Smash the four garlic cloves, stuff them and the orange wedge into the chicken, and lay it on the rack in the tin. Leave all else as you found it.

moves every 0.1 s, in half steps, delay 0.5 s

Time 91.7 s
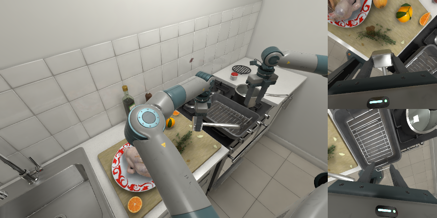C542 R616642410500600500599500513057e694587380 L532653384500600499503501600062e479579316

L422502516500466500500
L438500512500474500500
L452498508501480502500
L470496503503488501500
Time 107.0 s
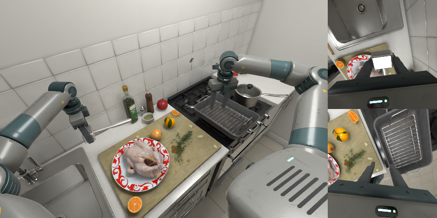C542 R566643403500600499599500510052e645587374 L402646365500600500453500588062e399584281

R480528484501544502500 L457602554
R480530484501544502500e483496507 L468604536
R480530484500544500500 L479602521
R481530486500544500500 L490590508501500502500
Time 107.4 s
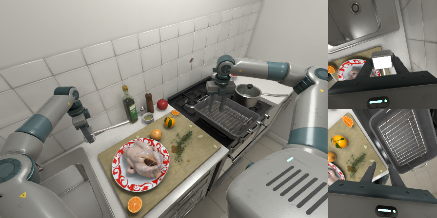C542 R563647402501600499599499489043e643587375 L395660375500600498453501588062e404593293

R482530485500542500497 L497576499
R483532486500542500500 L501562497
R483532486500542500500 L500552496501500502510
R483532486501544502500 L501532497500500500508
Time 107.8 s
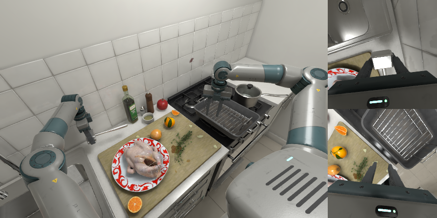C542 R560653400500600500593500462044e641587376 L387678385499600498453501588062e409607303

R483532486501544502500e481500511
R483534486500544500500e479500512
R483532486500542500500e476498511 L502494495
R483532486500542500500 L500472496
